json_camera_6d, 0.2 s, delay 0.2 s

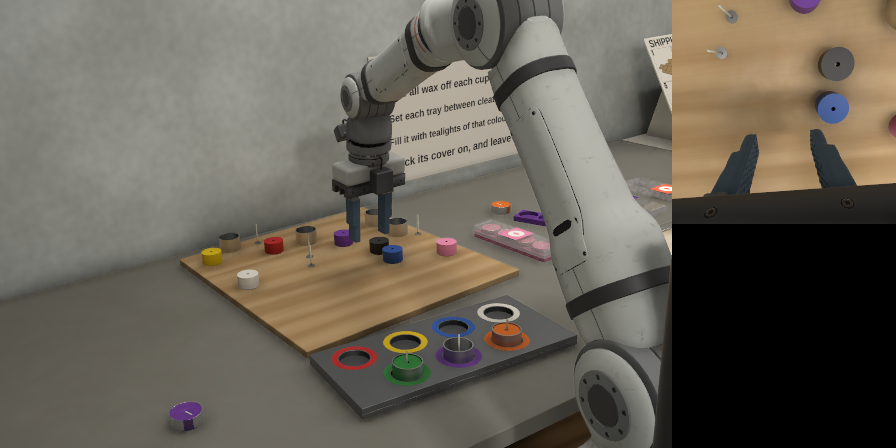R 55 9 1244, 2 92 40, 84 -23 48, 47. Base. Camera 529, -6 -94 -35
{"arm": {"position": [0.055, 0.009, 1.244], "rotation": [-0.535, -0.322, 0.781, 0.845, -0.230, 0.483], "gripper": 0.047}, "base": [0.000, 0.000, 0.000]}

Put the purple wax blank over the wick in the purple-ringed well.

{"arm": {"position": [0.022, -0.019, 1.337], "rotation": [-0.536, -0.349, 0.768, 0.844, -0.235, 0.482], "gripper": 0.047}, "base": [0.000, 0.000, 0.000]}
